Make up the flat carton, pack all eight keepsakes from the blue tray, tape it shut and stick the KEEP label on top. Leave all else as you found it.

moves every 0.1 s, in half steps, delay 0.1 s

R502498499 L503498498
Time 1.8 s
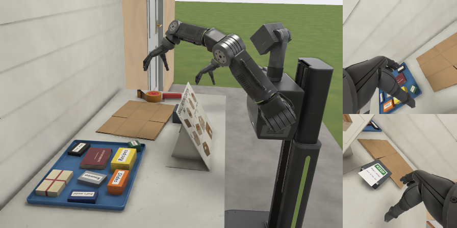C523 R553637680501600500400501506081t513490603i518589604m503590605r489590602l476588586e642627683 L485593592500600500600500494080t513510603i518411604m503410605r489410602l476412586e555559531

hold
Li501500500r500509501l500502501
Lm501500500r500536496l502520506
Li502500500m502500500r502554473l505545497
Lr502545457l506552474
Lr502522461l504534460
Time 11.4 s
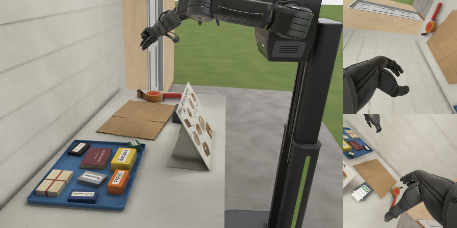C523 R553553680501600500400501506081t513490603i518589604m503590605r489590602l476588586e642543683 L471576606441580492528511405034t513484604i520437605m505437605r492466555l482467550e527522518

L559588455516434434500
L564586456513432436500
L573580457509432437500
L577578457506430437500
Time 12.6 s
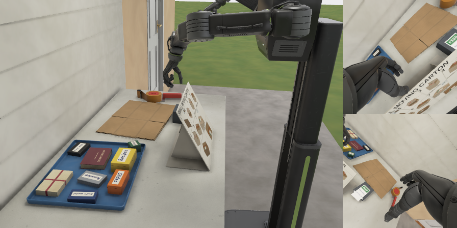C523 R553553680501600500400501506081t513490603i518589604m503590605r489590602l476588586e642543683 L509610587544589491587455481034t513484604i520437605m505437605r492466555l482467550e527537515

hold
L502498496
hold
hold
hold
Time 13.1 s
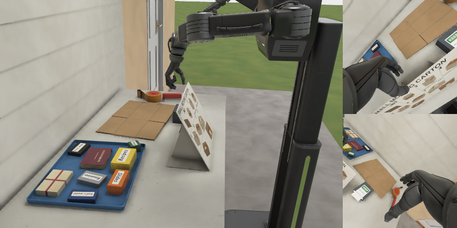C523 R553553680501600500400501506081t513490603i518589604m503590605r489590602l476588586e642543683 L511610586548587492586451485034t513484604i520437605m505437605r492466555l482467550e527537515

hold
L502498496
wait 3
L511516495t500497500i500502500m500502500
L519536492t500495500i500505500m500505500
L526554488
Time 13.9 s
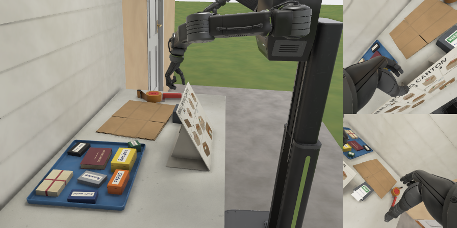C523 R553553680501600500400501506081t513490603i518589604m503590605r489590602l476588586e642543683 L512613586548587492586452485030t513482604i520439605m505439605r492466555l482467550e527539515

L531562488t500496500i500505500m500505500
L529560489502500499500i500501500m500501500
L526554488t501486496i500507498m500506498r500500498l500500498
L519536492t499500500i500501500m500501500r500501500l500500499
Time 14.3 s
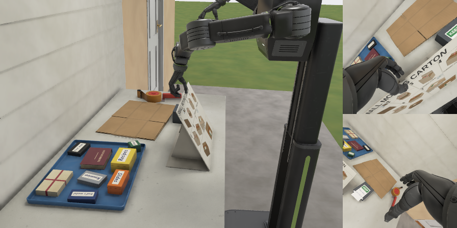C523 R553553680501600500400501506081t513490603i518589604m503590605r489590602l476588586e642543683 L516623584548587492586451485019t513476604i520444605m505443605r492466555l482467550e528544514

L511518495500500500500t501489497i499507499m500506498r500500499l500500499e501508504
Lt499506502i500498501m500499501r500500501l500500501e499498506
Lt500496500i500502500m500502500r500499500l501500500
Lt499505502i501499501m500499502r500500501l500500501
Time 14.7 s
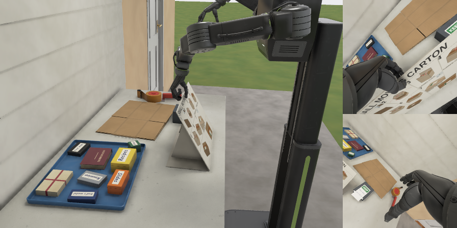C523 R553553680501600500400501506081t513490603i518589604m503590605r489590602l476588586e642543683 L517625584548587492586451485014t513473604i519446605m505446604r492466555l482467550e528545514

Lt500498501i501503501m500503501
Lt500498501i500504501m500504501
Lt500496500i500506500m500505500
Lt500495500i500507500m500506500
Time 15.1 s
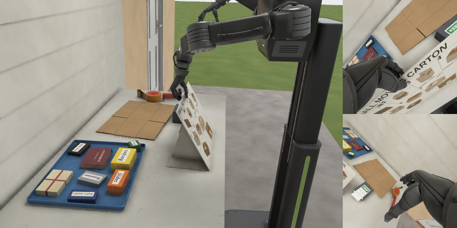C523 R553553680501600500400501506081t513490603i518589604m503590605r489590602l476588586e642543683 L517625584548587492586451485008t513471605i520450606m505450606r492466556l482467550e528545514

Lt500495500i500507500m500506500
Li500506499m500506500
Lt500493498i499505498m500503498
Lt502480491i497511495m499508495r500500498l501500498
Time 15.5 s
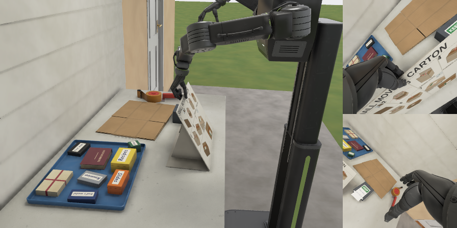C523 R553553680501600500400501506081t513490603i518589604m503590605r489590602l476588586e642543683 L517625584548587492586451485000t513469605i520456606m505455606r492466556l482467550e528545514

Lt505468481i495516491m499514490
Lt505466478i495518490m499515490r500500497
Li494519490m499516490l501500498
Lt505467480r500500498
Lr500500498l501500498
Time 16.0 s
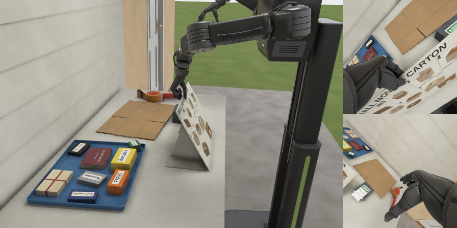C523 R553553680501600500400501506081t513490603i518589604m503590605r489590602l476588586e642543683 L517625584548587492586451485000t513466604i521456605m505456604r492466552l483467547e528545514

L502486499r500500498l500500498
L502464499
L501444487r500500498l500500498
L499434464
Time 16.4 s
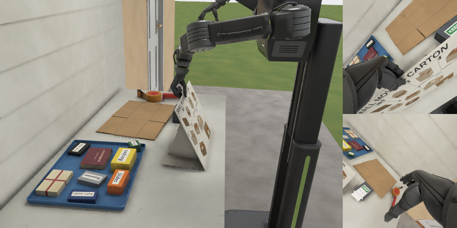C523 R553553680501600500400501506081t513490603i518589604m503590605r489590602l476588586e642543683 L517621584548587492586451485000t513466604i521457605m505456604r492467550l482467545e527543513

L497442431e495458435
L496462395t505466479r500499498l500499499e501464406
L497482369499500498500e510472387
L497492356e520480377
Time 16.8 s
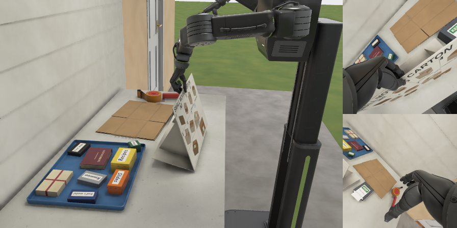C523 R553553680501600500400501506081t513490603i518589604m503590605r489590602l476588586e642543683 L516614570548588492586452485000t512467604i521458605m505456604r492466548l482466544e527537498

L497496352e531482372
L497498352e538484379
L497498352t506466479i494517491r499499499l500499499e548484379
L498498351e558486382
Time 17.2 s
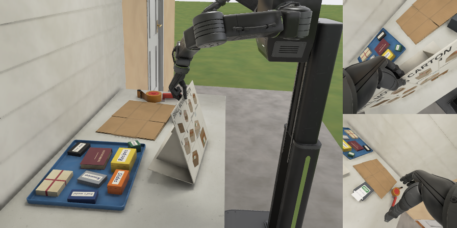C523 R553553680501600500400501506081t513490603i518589604m503590605r489590602l476588586e642544683 L515614546548588492586452485000t512467604i521458605m505456604r492466548l482466543e533534478

L497498349e564486390
L497500349
L496498350
L497498352
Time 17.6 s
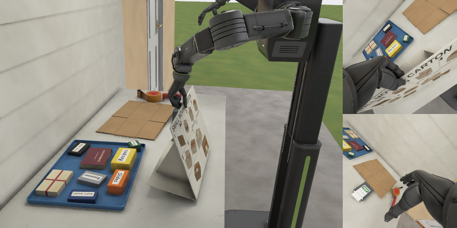C523 R553553680501600500400501506081t513490603i518589604m503590605r489590602l476588586e642543683 L514614521548587493586451485000t512467604i520457605m505456604r491465547l482465543e545532459

L497498352
L497498352
L497498352e580496437
L498498354e576496448
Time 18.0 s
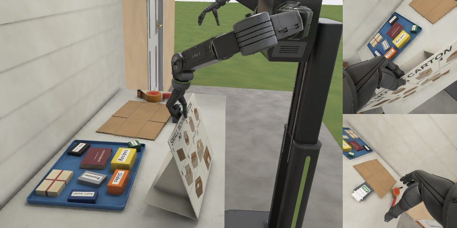C523 R553553680501600500400501506081t513490603i518589604m503590605r489590602l476588586e642543683 L514614500548587493586451485000t512467604i520457605m505456604r491465547l482465543e556532449

L496498355e573500457
L496498355e563502464
L497498369
L500498394
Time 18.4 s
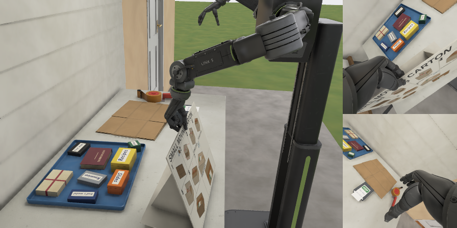C523 R553553680501600500400501506081t513490603i518589604m503590605r489590602l476588586e642543683 L513614473549587493586451485000t512467604i520457605m505456604r491465547l482465543e571532439

L500498428
L502498462
hold
hold
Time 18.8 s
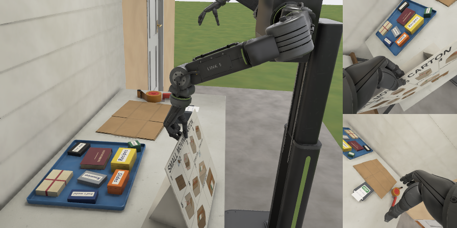C523 R553553680501600500400501506081t513490603i518589604m503590605r489590602l476588586e642543683 L513614464548587492586451485000t512467604i520457605m505456604r491465547l482465543e574532438

hold
hold
Lt507465478i494518490m498515491r500499500
hold
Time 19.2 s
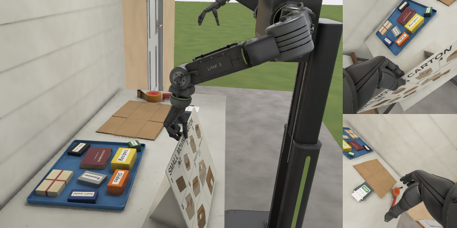C523 R553553680501600500400501506081t513490603i518589604m503590605r489590602l476588586e642543683 L513614464548587492586451485000t512467604i520457605m505456604r491465547l482465543e574532438

L501496502
hold
L502496503
L502498503
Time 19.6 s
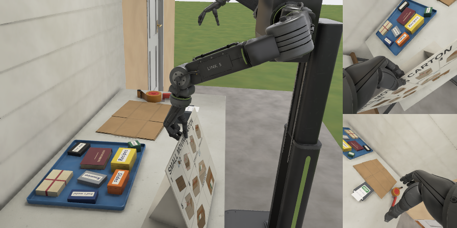C523 R553553680501600500400501506081t513490603i518589604m503590605r489590602l476588586e642543683 L512614464548587492586451485000t513467604i520458605m506456604r491464547l482465543e574532438

hold
hold
hold
L520508498
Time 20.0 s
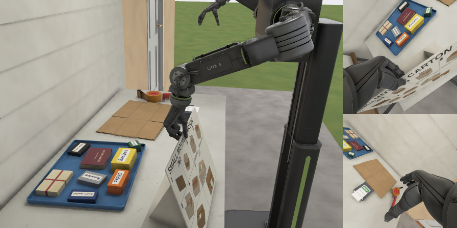C523 R553553680501600500400501506081t513490603i518589604m503590605r489590602l476588586e642543683 L513614464548587492586451486000t513467604i520458605m506456604r491464547l482465543e574532438

L538518495
L549530492
L543536491
L524534495
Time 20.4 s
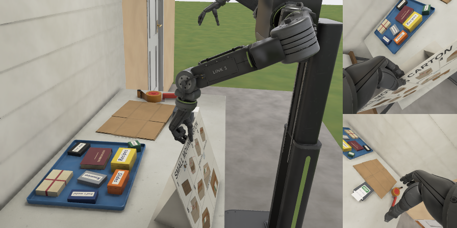C523 R553553680501600500400501506081t513490603i518589604m503590605r489590602l476588586e642543683 L519618463548587492586451485000t513466604i520458605m506456604r491464547l482465543e578534436

L503530500
L481522504
L472518505
L469518505
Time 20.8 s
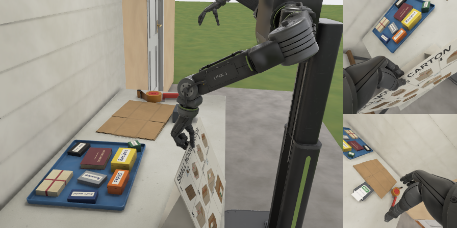C523 R553553680501600500400501506081t513490603i518589604m503590605r489590602l476588586e642543683 L517622464549587492586451485000t513466604i520457605m506456604r491464547l482465543e575534438

L472516505
L481508504
hold
L497500500
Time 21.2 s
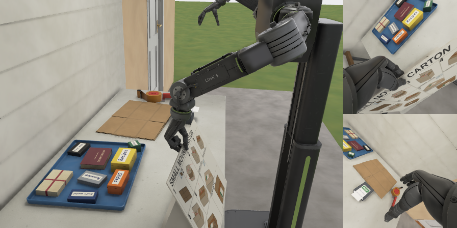C523 R553553680501600500400501506081t513490603i518589604m503590605r489590602l476588586e642543683 L513625464549587492586450485000t513466604i520457605m506456604r491464547l482465543e570535440

hold
hold
L503498500
Lt503481492i497509496m499508496
Lt501500500i500501500m500501500
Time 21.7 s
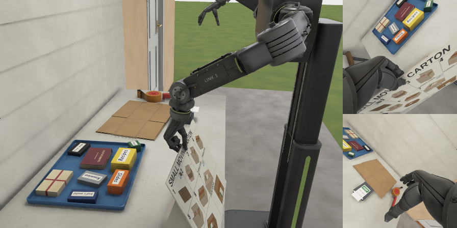C523 R553553680501600500400501506081t513490603i518589604m503590605r489590602l476588586e642543683 L513625464549587492586451486000t513466604i520457605m506456604r491464547l482465543e570535440

Lt500501500i500499500m500499500
Lt500501500i500499500m500498500
Lt500501499i500498499m500498499
Lt500502499i500498499m500498499
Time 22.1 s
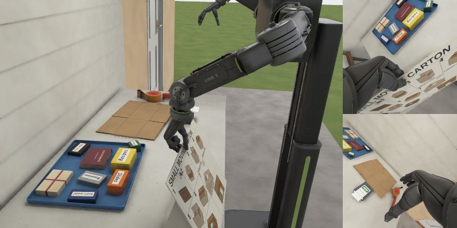C523 R553553680501600500400501506081t513490603i518589604m503590605r489590602l476588586e642543683 L513625464549587492586451485002t513469604i521455606m506454605r491464547l482465543e570535440

Lt500508500i501490499m500491500r500500501l500500502
Lt500509500i500486499m499488500r500502505l500501503
Lt500507501i499490500m499491501r500501504l500502505
Li499496501m499497501
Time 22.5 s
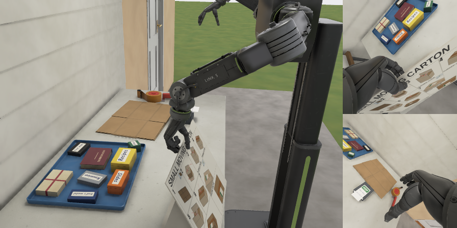C523 R553553680501600500400501506081t513490603i518589604m503590605r489590602l476588586e642543683 L513625464549587492586451485021t513477604i521443604m506443605r491466551l482466546e570535440

Li499501501r500500502l500500503
Lm500501500l501500501
L497490500t500506500i500495500m500495500r500500502l501500501
L487470502t500509500i500491500m500491500r500500502l501500501e496484501
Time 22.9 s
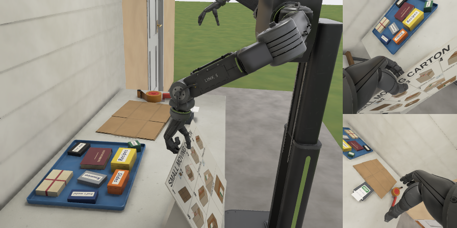C523 R553553680501600500400501506081t513490603i518589604m503590605r489590602l476588586e642543683 L513624464549587492586451485023t513479605i520442606m505442605r491466553l482467548e570535440

L477442502l500500501
L472414505l500500501
L476406505r500500501
L485414503
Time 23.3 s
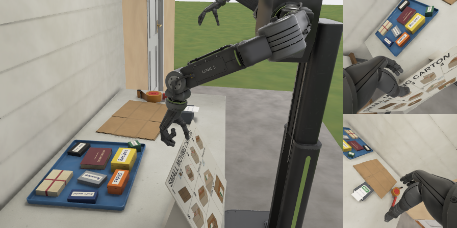C523 R553553680501600500400501506081t513490603i518589604m503590605r489590602l476588586e642543683 L508613465548587492586451486039t513486605i520434606m505434606r491466554l482467550e570532440

L496438501
L502464499
hold
hold
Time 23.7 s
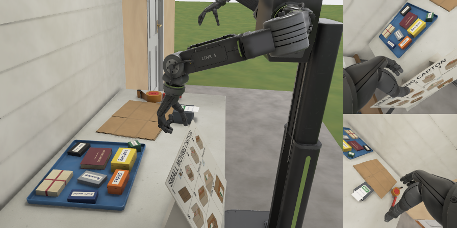C523 R553553680501600500400501506081t513490603i518589604m503590605r489590602l476588586e642543683 L508605465548587492586451486040t513487605i520434606m505434606r492466555l482467550e572530439

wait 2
L503500500
Lt500503501i500497501m500499500r500501501
Lt500510501i499489501m500493501r500502511l501502505
Lt500518500i498483500m499484501r499494532l501500521
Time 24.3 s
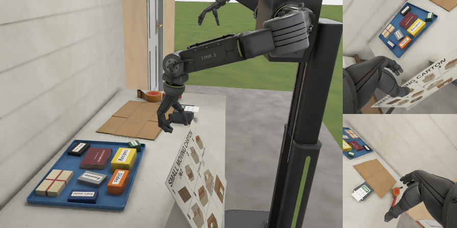C523 R553553680501600500400501506081t513490603i518589604m503590605r489590602l476588586e642543683 L508605465549587492586451486043t513488605i520432606m505434606r492466556l482467550e572530439

Lt500520498i498483499m498479500r496463546l498480538
Li498488498m498483499r498444535l492452533
Li499493498r499456516l493449517
Lt500503499r501477501l496463499
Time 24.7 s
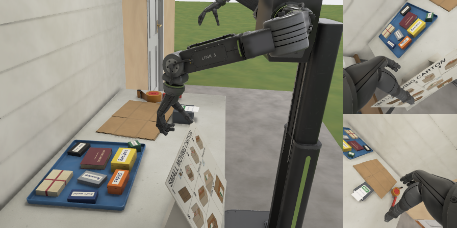C523 R553553680501600500400501506081t513490603i518589604m503590605r489590602l476588586e642543683 L508605465549587492586451486080t513509604i518413605m504412606r489427604l478439591e572530439

Lr501490498l500484494
Lr500493499
B503495496
B509486489
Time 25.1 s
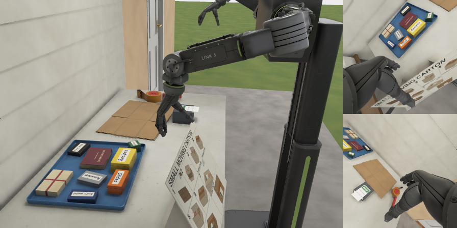C523 R553553680501600500400501506081t513490603i518589604m503590605r489590602l476588586e642543684 L508605465549587492586451485080t513510603i517413605m503411606r490411602l477415587e571530440

B516476480
Ll499497498 B522466472
B527458466
B530451461
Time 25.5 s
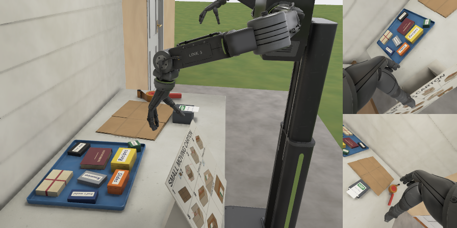C523 R555553695500600500401500513081t513490603i518589604m503590605r489590602l476588586e644544696 L495605484548587489585451480080t513511603i517413605m503411606r489410602l477415587e554530458

B533447457
B534444455
B535444455
B534445456
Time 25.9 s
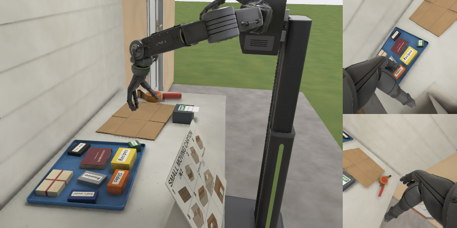C523 R560553728501600500403501525081t513490603i518589604m503590605r489590602l476588586e649543716 L474605526546587483581451469080t513511603i517413605m503411606r489410602l477415587e529530492

B532448458
B529454462
B525461468
B519469475
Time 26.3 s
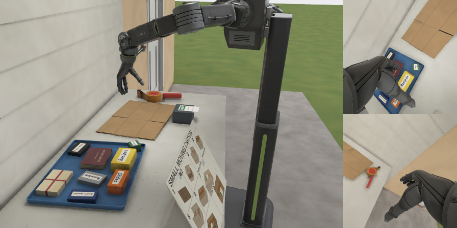C523 R569554758501600499407501536081t513490603i518589604m503590605r489590602l476588586e656544733 L460605567544587477577450460080t513511603i517413605m503411606r489410602l477415587e511530524

B513479483
B507489491
hold
hold
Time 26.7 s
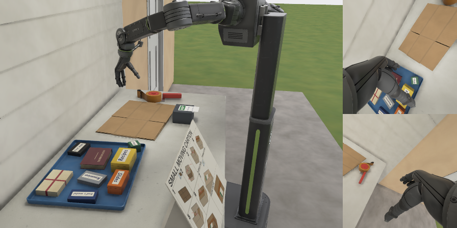C523 R574553768500600500409501541081t513490603i518589604m503590605r489590602l476588586e658544738 L456605582543587475575451457080t513511603i517413605m503411606r489410602l477415587e507530534

hold
hold
hold
hold
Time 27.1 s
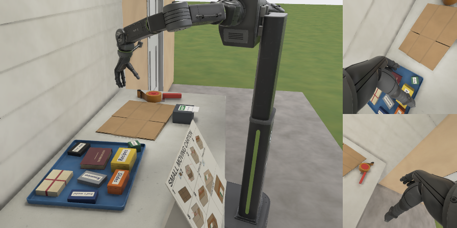C523 R573553766501600500409501540081t513490603i518589604m503590605r489590602l476588586e658543739 L456605581543587476575451456080t513511603i517413605m503411606r489410602l477415587e507530534

hold
hold
hold
hold
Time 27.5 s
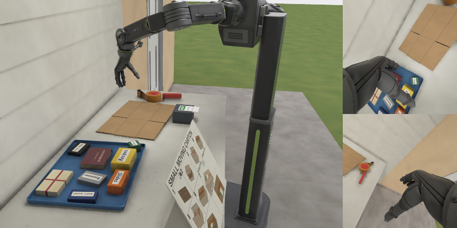C523 R573553767501600500409501540081t513490603i518589604m503590605r489590602l476588586e658543738 L456605581543587476575451456080t513511603i517413605m503411606r489410602l477415587e507530534

hold
hold
hold
R503504498 L503502498
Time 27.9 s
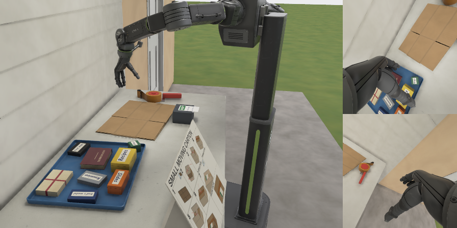C523 R573553767501600500409501540081t513490603i518589604m503590605r489590602l476588586e658543738 L456605581543587476575451456080t513511603i517413605m503411606r489410602l477415587e507530534

R503514498e500516500 L503514498e500516500
R503532498e500534500 L503532498e500534500
R502550499e500548500 L502552499e498550501
R502562499e503556498 L500562500e497556502
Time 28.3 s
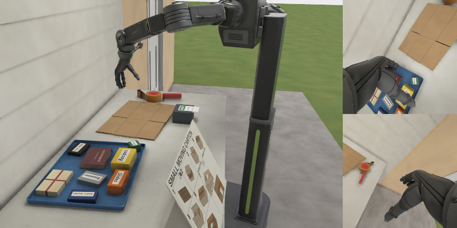C523 R573556766500600500409500540081t513490603i518589604m503590605r489590602l476588586e658548738 L456609581543587476575451456080t513511603i517413605m503411606r489410602l477415587e507534534

R502564499e502558499 L500562500e497558502
R503564498e502560499 L502562499e498558501
R503560498e500560500 L503558498e500560500
R503558498e500560500 L503558498e500560500
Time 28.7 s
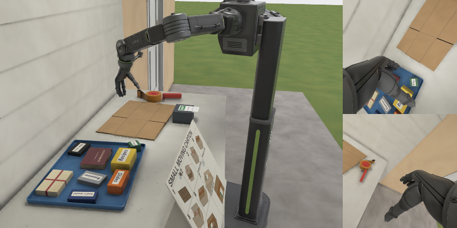C523 R573567767501600500409501540081t513490603i518589604m503590605r489590602l476588586e658558738 L456619581543587476575451457080t513511603i517413605m503411606r489410602l477415587e507544534

R502554499e498558501 L502556499e500558500
R502550499e498552501 L502552499e500554500
R502542499e498548504 L500542500e500548500
R502528499e496538505 L502528499e502538499
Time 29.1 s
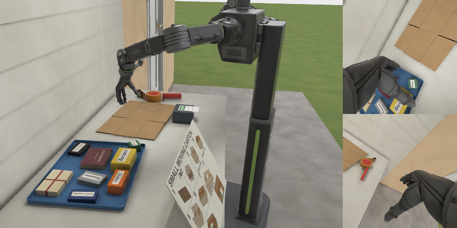C523 R573576767501600500409501540081t513490603i518589604m503590605r489590602l476588586e658567738 L456628581543587476575451456080t513511603i517413605m503411606r489410602l477415587e507553534

hold
hold
hold
R504500502500502500500 L503500500t500498501i501500500r500501500l500499500
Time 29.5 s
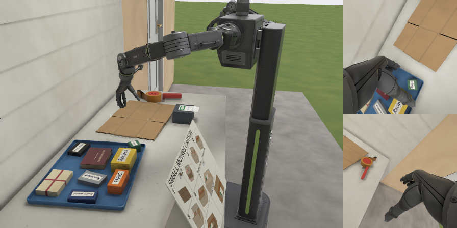C523 R573579766501600500409501540081t513490603i518589604m503590605r489590602l476588586e658569739 L456631581543587476575451456080t513511603i517413605m503411606r489410602l477415587e507556534

R504504512498508504500t500506501i500494501m500494500r500494500l500496502 L505504504501500502500t500489501i500506500m500506499r500506500l500506503
R505508531496518508500t500511501i500489501m500488500r500488500l500491504 L510508510505500504500t500484501i500511500m500512499r500512500l500511504
R508522563492538516500t500511501i500487501m500488500r500488500e503520493 L518516522511498509500t500488501i500510500m500511500r500511500l500509504
R512540592488558521500t500512500i500489500m500488500r500489500e497536492 L526522533518496514500t500494500i500510499m500512500r500511500l500509502
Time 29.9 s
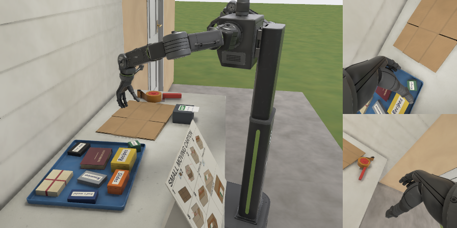C523 R573580771497600498413498549067t513499605i518578606m503579605r490579602l476580589e658570738 L457632583541588478576453455063t512498606i517423605m503421605r490420602l477424591e508556534

R516564612484572526500t500512500i500489500m500488500r500489500l501493502e495550489 L533530543523496518500t500498499i500512500m500512500r500511500l500511501
R514588615484578526500t500505500i500498500m500499500r500494500l501493502e492558489 L538534549524496520500t500498498i500512500m500512500r500511500l500512500
R509614605484574526500t501518498i500491499m500495499r500495500l500492502e488562487 L541538550525496521500t500493499i500513500m500512500r500511500l500510500
R499630587486570522500t500503500i500498500m500497500l500495501e481572487 L540538552528496522500t500489500i500505500m500511500r500512500l500503500
